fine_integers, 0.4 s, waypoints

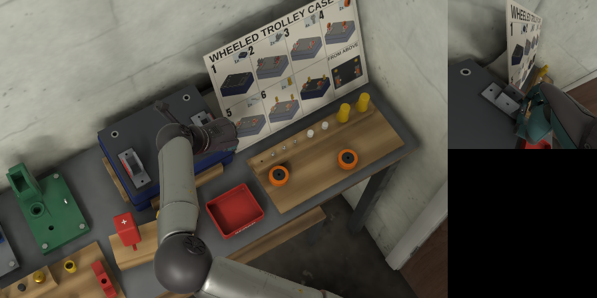R 600 178 881, 6 -2 -100, 43 -90 5, 8, tips 18 30 106, 18 61 108, 6 44 71, -10 41 62, -21 39 56. Base. Camera -82 262 2330, 42 -6 -91, -17 -99 -1
60026,17829,88141,30239,6944,834,751,1766,2977,10647,1796,6081,10793,606,4374,7051,-1028,4092,6239,-2112,3947,5642,0,0,0

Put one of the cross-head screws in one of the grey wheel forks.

59979,17649,89325,30204,7083,831,1148,1765,2764,10695,1795,6385,10794,606,4374,7251,-1028,4092,6439,-2151,3941,5705,-2,8,3
